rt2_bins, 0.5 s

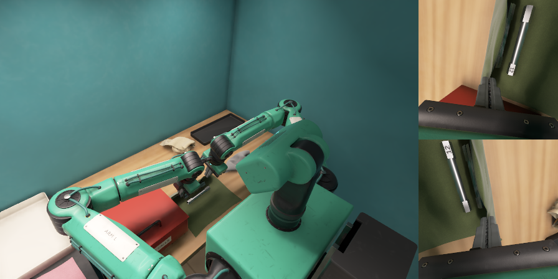R 473 -169 68, 34 -1 -94, 94 -1 34, 2. L 476 -21 68, 34 0 -94, -94 -1 -34, 2. Base. Camera -63 374 841, 56 -56 -61, -69 -72 3

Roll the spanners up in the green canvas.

0 107 127 109 129 111 128 248 106 128 110 128 111 128 248 128 128 128
